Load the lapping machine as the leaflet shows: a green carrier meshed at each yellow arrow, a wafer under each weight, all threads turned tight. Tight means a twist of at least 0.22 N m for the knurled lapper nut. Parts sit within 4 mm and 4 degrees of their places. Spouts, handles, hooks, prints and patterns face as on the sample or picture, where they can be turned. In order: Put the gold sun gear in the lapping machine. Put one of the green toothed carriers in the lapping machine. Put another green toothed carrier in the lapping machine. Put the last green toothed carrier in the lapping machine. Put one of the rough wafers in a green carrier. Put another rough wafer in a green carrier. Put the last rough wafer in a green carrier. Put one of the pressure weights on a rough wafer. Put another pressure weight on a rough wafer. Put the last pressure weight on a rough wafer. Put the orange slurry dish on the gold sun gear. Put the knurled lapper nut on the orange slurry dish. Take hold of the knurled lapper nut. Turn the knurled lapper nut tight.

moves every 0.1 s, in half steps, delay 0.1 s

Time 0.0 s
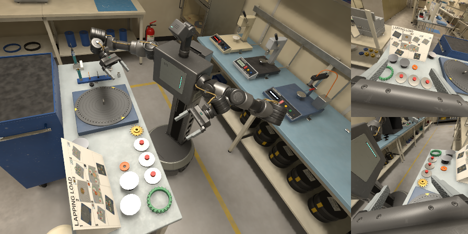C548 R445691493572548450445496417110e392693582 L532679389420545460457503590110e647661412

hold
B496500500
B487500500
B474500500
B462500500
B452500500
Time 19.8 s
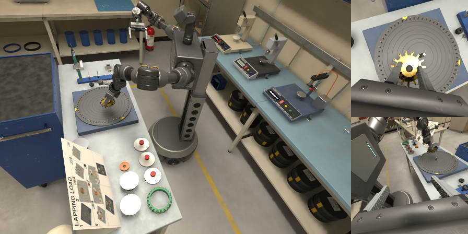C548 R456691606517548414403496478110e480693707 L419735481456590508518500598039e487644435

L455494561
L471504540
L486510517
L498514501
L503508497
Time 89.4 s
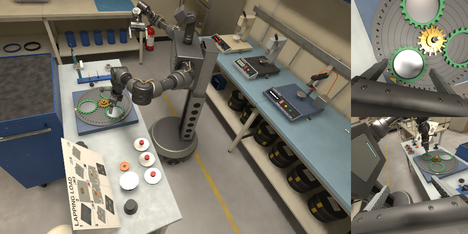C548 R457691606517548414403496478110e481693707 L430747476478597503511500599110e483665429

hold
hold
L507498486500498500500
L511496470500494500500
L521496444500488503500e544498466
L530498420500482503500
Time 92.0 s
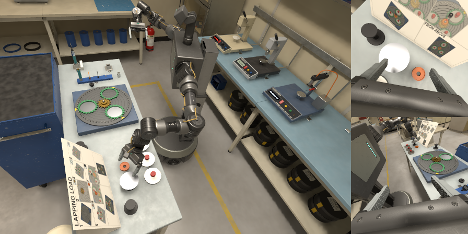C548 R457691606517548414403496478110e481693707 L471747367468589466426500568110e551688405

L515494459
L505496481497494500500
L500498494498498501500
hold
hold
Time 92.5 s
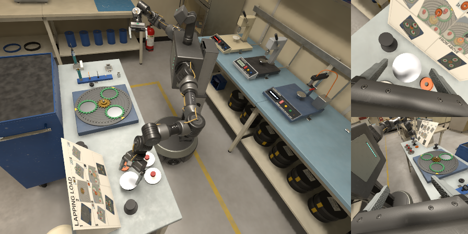C548 R457691606517548414403496478110e481693707 L474746357471588461421500561110e551688405

hold
L499510498
L499522496
L500540494
L500550494
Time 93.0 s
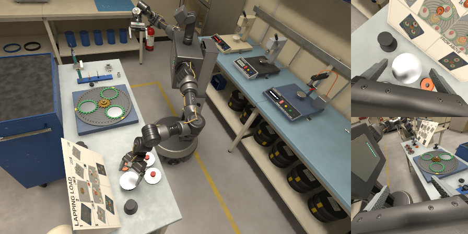C548 R457691606517548414403496478110e480693707 L474748356470587462421500561110e551688405

L499548496
L499538498
L500524500
L500512500
hold
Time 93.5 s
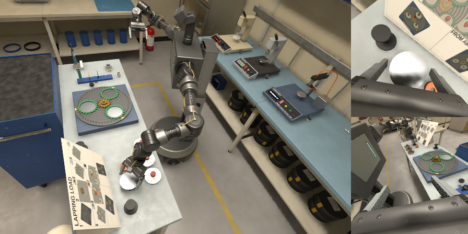C548 R457691606517548414403496478110e480693707 L474758355470587461421500561110e550689405

hold
hold
L501500502500500500497
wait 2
L500500500500500500497
hold
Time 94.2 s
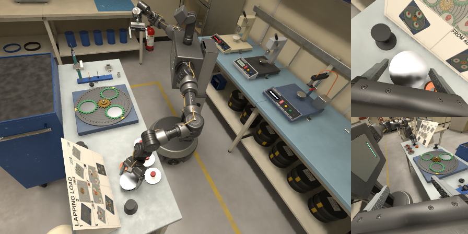C548 R457691606517548414403496478110e480693707 L474758355470587461421500561104e551689405

L500500500500500500497
hold
L500500500500500500497
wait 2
L498494501500500500497
L498486504
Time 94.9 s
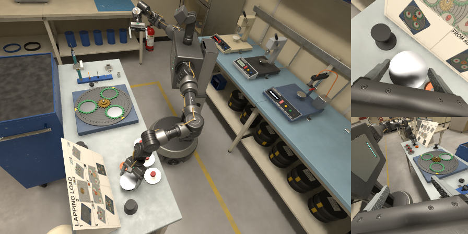C548 R457691606517548414403496478110e480693707 L474758355471587462421500561099e550689405

L493478516500504500500
L485478538500510500500
L475480563500516500500
L467478582500520500500
L460478596500522500500
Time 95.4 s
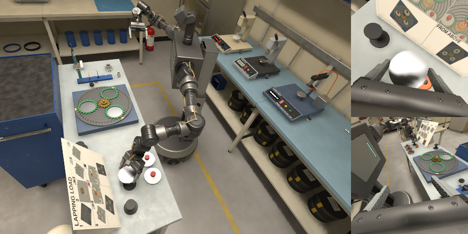C548 R457691606517548414403496478110e480693707 L470754364468587464426500567099e551689405

L458476603500524500500
L455474608502528499500
L455472611502530499500
L455472611502528499500
L455472611500528500500
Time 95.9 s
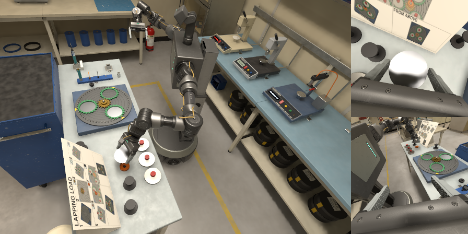C548 R457691606517548414403496478110e480693707 L460747390461587472442501582099e548687405

L455472611502530499500
Re498500501 L456472613503530497500e447468503
L456472610503530497500e441460508
L455470611502534496500
L461474609502536493500
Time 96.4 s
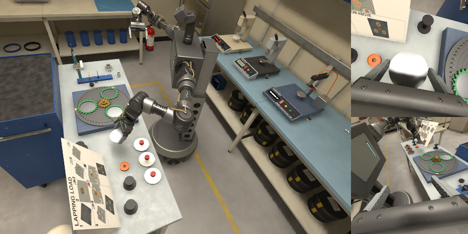C548 R457691606517548414403496478110e480693707 L449740418456588483465500594099e535680405

L461474609504540492500
L461474606504540492500
L464476601502540493500
L466478599501540492500e431460527
L465482598501540492500e430456532
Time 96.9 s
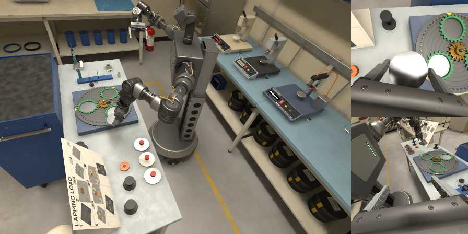C548 R457691606517548414403496478110e480693707 L439734444459591499498500600099e518670409

L465484598499540493500
L466488596499540493500
L468492595499540493500
L466498596499540493500
L466506599498540491500
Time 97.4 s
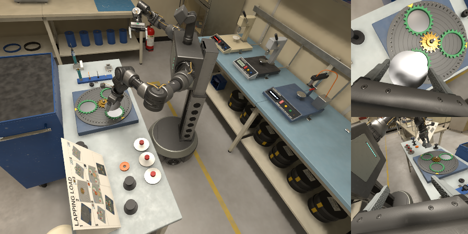C548 R457691606517548414403496478110e480693706 L431731468467594511532500595099e499662419

L467514601496538493500
L464520603496538493500e419490568
L464530606496540493500e418492577
L464536603496538495500
L466540602496534495500
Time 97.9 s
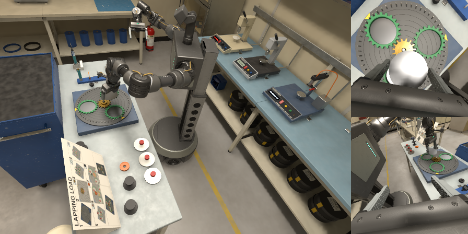C548 R457691606517548414403496478110e480693707 L422736494479596517562500578099e479658435

L466544599496530495500
L468544592496526495500
L470542580496522498500
L476536565497516500500
L486532543500510500500
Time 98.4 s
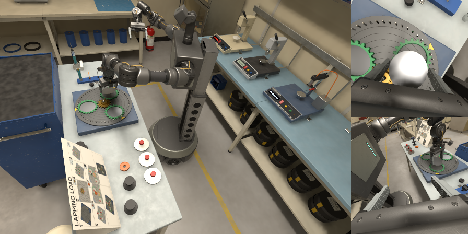C548 R456691606517548414403496478110e480693707 L414747517486597518579500562099e462663457

L494526521
L500520503
L499512498
hold
L500502500
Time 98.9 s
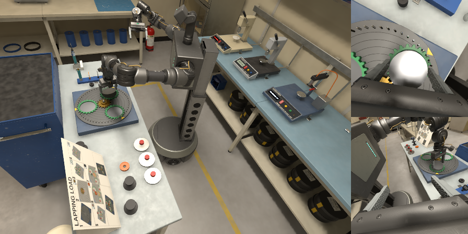C548 R457691606517548414403496478110e480693707 L412752521487597518580500559099e458667462

hold
hold
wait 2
L503506497
L505514496
L503518497
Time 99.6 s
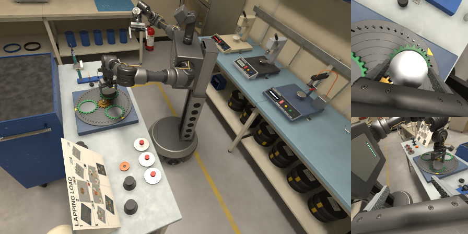C548 R457691606517548414403496478110e480693707 L412753521487597518580500559099e458667462

L498518501
L498512504
L498506504
L500502503
hold
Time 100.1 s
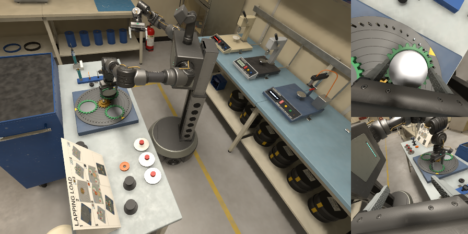C548 R456691606517548414403496478110e480693707 L412756521487597518580500559099e457669462

hold
hold
L500500500498500501511
hold
hold
hold
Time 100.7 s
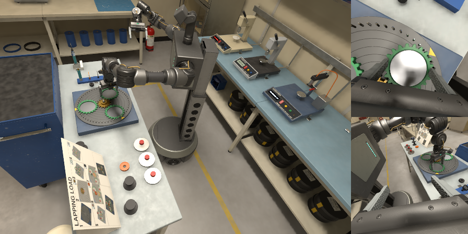C548 R457691606517548414403496478110e480693707 L412757521486597518580500559110e457669463

L500492500
L500478500
L500462500e507468499
L502452499
L502456499
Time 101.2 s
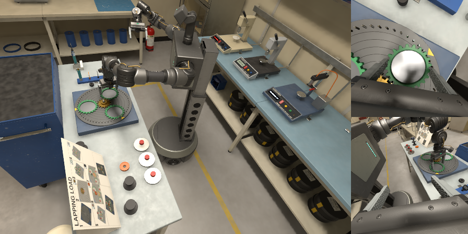C548 R456691606517548414403496478110e480693707 L412753521486597518580500559110e458667463

L500472500
L500488500
L500496500
hold
hold
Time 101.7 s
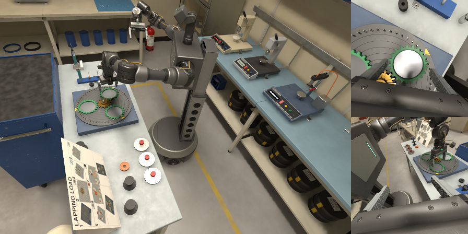C548 R456691606517548414403496478110e480693707 L412746521486597518580501559110e459662463

L506488495500500500497
L514478483503498500500
L529468460503494500497
L543468436504488502500
L553474417504482505497
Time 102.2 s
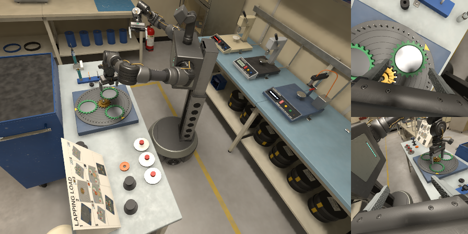C548 R456691606517548414403496478110e480693707 L416742516486597518579500562104e462660458

L558486404504478505500
L560500397507474505497
L557510397507472505500e585516402
L556518398505470506497
L555520401505466506500
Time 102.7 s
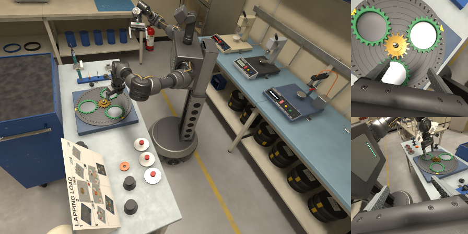C548 R457691606517548414403496478110e480693707 L430741492477595519564500577094e480661433

L557526400505464506497
L557528400504462507500
L559528399505462509497
L560526400503460510500
L561526405502460509497
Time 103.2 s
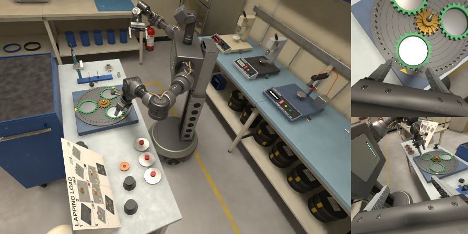C548 R456691606517548414403496478110e480693707 L444747467465593514537500593089e505671414

L562526406502460509500
L565524409502462509497
L568522409501460507500
L572518411499460508497
L573514413498460507500
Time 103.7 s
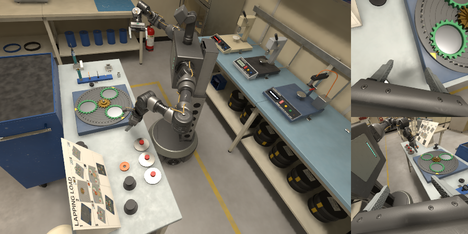C548 R457691606517548414403496478110e480693707 L461753444455589502503500600079e535683405

L578510416500462506497e618546510
L578506422500466506500e619550517
L569502436500472506497e603534520
L555500451498478504500e578508518
L535500470498488501497e543492514
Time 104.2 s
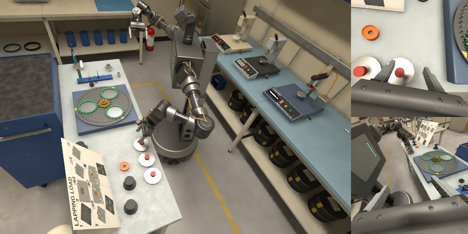C548 R457691606517548414403496478110e480693706 L479755425452587488474499597074e565693407

L515498487499494498500e520490502
L505498496499498498497
hold
L500500500500500500497
L500500500
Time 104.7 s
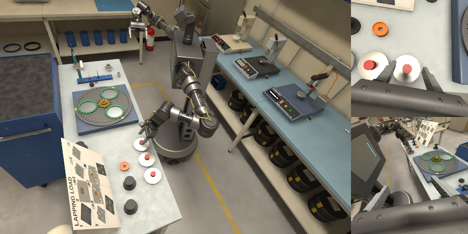C548 R456691606517548414403496478110e480693706 L482754422452587485470500595064e571692409

L500500500500500500497
hold
L498500501500500500497
L497506500
L497516497500500500497
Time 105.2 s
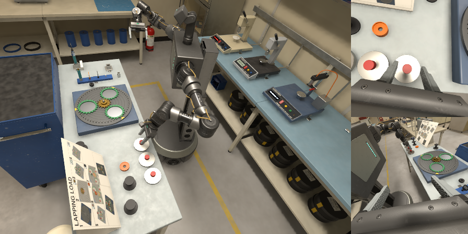C548 R457691606517548414403496478110e480693706 L482754422452587485470500595059e571692409

L497530497
L497544497
L499548498
L499542498
L500530500
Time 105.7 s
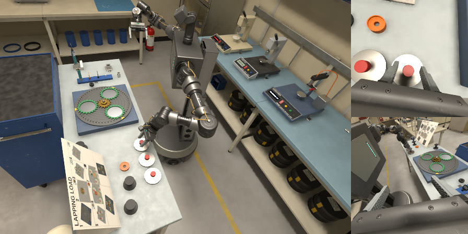C548 R457691606517548414403496478110e480693706 L482763421453587485470500595056e570692409

L500518500501500502500
hold
hold
hold
L500500500500500500460
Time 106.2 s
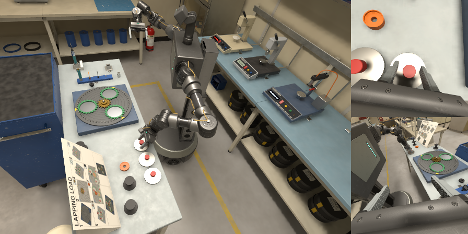C548 R457691606517548414403496478110e480693706 L482767421452587485470500595056e571693409

L500500500500500500460
L500500500500500500460
L501500502500500500461
hold
hold
L500494503
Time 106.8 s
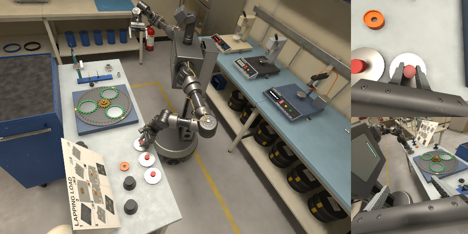C548 R457691606517548414403496478110e480693706 L482767421452587485470500595029e571693409

L495484504
L483474511500504500500
L464468522498510501500
L444460536498516501500
L424456546500520500500
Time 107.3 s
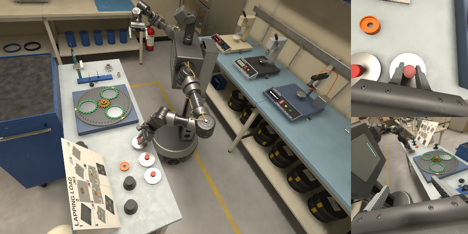C548 R457691606517548414403496478110e480693706 L477763424452587487474500597029e567692408

L412452553500520500500
L404452557500520500500
L405448558498518501500
L405446558500516503500e387464509
L407444557500514503500e391458513
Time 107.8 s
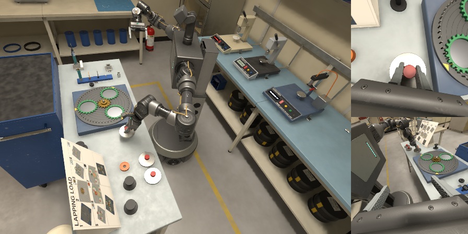C548 R456691606517548414403496478110e480693706 L454752437451587495491500600029e540685405

L404442557500514503500e390452522
L405450558500512500500
L402462561500508500500
L402478564500506500500
L399492566500506503500
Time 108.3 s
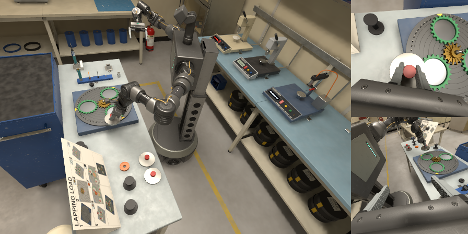C548 R456691606517548414403496478110e480693707 L430742452451587500500500600029e512675410

L402500567500506503500
L403504565e401488562
L402504567e402490570
L402504567500502500500e408494574
Re503496503 L407504563e415498576
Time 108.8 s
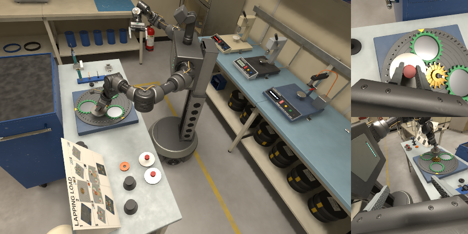C548 R456691606517548414403496478110e480693706 L405744468450587502504500600029e486671425

L410504557
L422504550
L437506540
L458508528
L481512511
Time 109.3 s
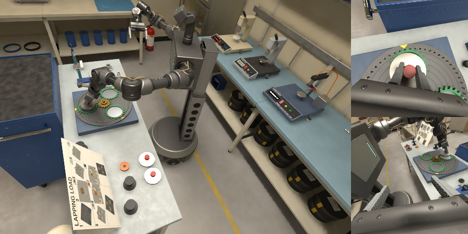C548 R456691606517548414403496478110e481693707 L384747481451587503505500600029e468673443

L497512500
L503508495
hold
hold
hold
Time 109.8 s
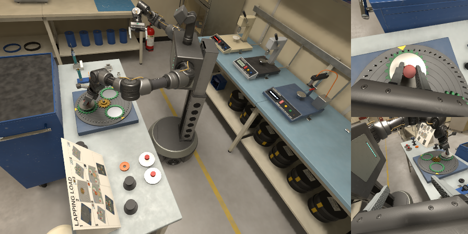C548 R456691606517548414403496478110e481693707 L383750482450587503505500600029e466675446

hold
hold
L506492500
L506492500
hold
hold
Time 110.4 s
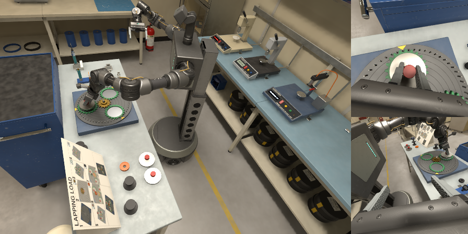C548 R456691606517548414403496478110e481693707 L383750482450587502505500600029e466675446

L503500500498500501500
L504506499497500500500
L506514500
L503512500
L501510502
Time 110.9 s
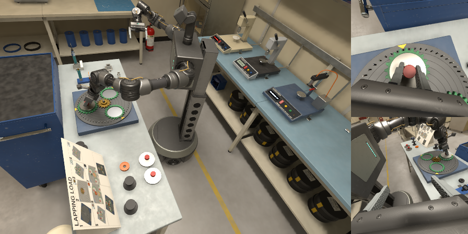C548 R456691606517548414403496478110e481693707 L383752482451587501505501600029e466676446

L500502500
hold
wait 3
L501498502500500500527
hold
hold
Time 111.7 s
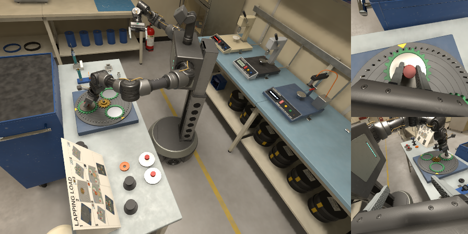C548 R456691606517548414403496478110e481693707 L383754482451587501504501600029e465677446

hold
hold
hold
L502500499
L502488499
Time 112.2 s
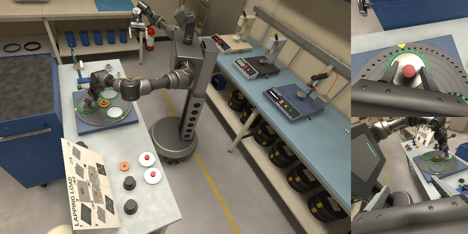C548 R457691606517548414403496478110e481693707 L383754482450587501505501600056e465677446

L500474500
L503462500
L507458499
L525462489
L547474479500502500500
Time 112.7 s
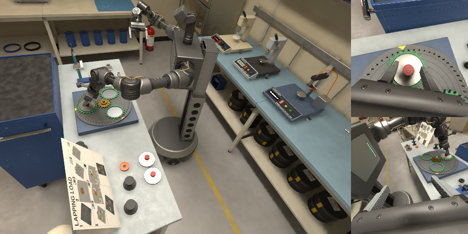C548 R457691606517548414403496478110e481693707 L384747482450587501505501600056e466673446

L573478465e550478442
L589478454e566482429
L598478449e573486428
L601482446500498500500
L603488442500496500500
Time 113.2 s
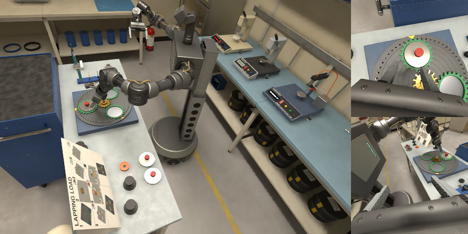C548 R457691606517548414403496478110e481693707 L401741473450587502505501600056e479669431

L600492439502494499500
L599498435500492497500
L596502430499488498500
L594506426500486500500
L590512424502482499500
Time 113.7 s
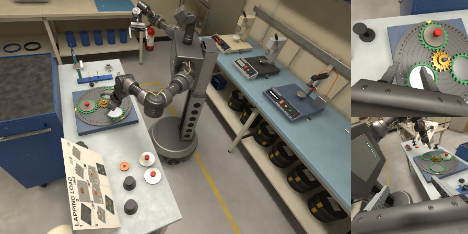C548 R457691606517548414403496478110e481693707 L426739458450587499499501600056e502671415

L589518420502480499500
L585522418500478500500
L583526415500476500500
L578528416499474498500
L578530416499472498500
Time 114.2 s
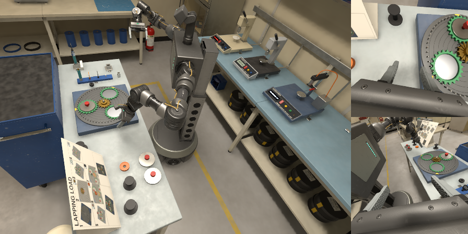C548 R457691606517548414403496478110e481693707 L448743438450586491482500598056e528679406

L580530415500470500500
L581528416500470500500
L584526416500470500500e599536509
L587522420500470500500e595528514
L588518421500468500500e595516517
